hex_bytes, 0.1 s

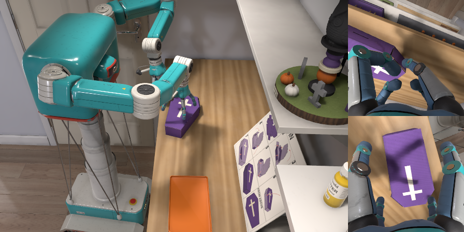R 27 869 1053, -5 100 3, -27 -4 96, 126, tips 0 -73 123, 72 0 123, 0 73 123, -73 0 123. L -56 884 1224, 18 98 -7, -87 19 46, 6, tips 0 0 123, 19 0 91, 0 -20 91, -19 0 91. Base. Camera 998, 0 66 75, 100 -1 0

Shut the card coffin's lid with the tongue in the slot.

8617D97988267CD8030008008008008008008008008008008008008007F78057F77FA80680AF3B800800800800800800800800800800800800800800800
